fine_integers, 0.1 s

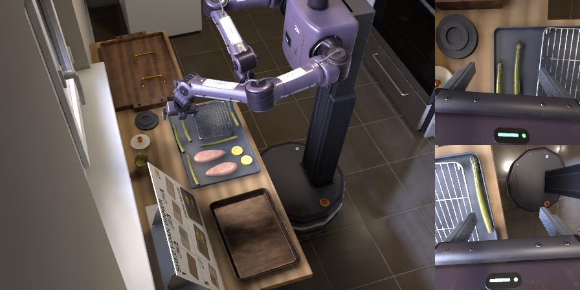R 318 3 76, -11 -15 -98, -99 6 10, 110. L 601 -14 77, 6 -41 -91, -99 7 -10, 110. Base. Camera 826 1366 1592, -17 -61 -78, -96 28 -1
31777,312,7594,20342,-21494,548,11000,60126,-1433,7750,19285,-21080,5200,11000,0,0,0

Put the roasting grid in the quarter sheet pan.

32007,-72,6240,20339,-21496,547,11000,60120,-1404,6168,19282,-21080,5198,11000,-4,13,-2
